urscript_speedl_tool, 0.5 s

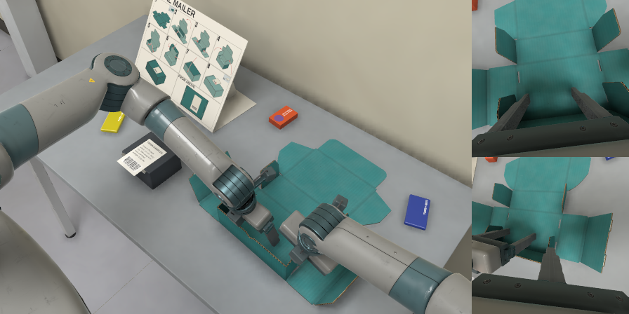R 128 949 533, -8 94 32, 69 28 -66, 0. L 45 1021 658, 23 95 22, 70 0 -71, 108. Base. Camera 1038, -1 75 66, 100 1 0

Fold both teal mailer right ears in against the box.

speedl(in_tool([0.226, -0.005, -0.012, -0.16, 0.00, 0.00]), a=5) # right
rq_move(254) # right
speedl(in_tool([0.000, 0.000, 0.000, 0.00, 0.00, 0.00]), a=5) # left
rq_move(41) # left
set_base([0.000, 0.000, 0.000])
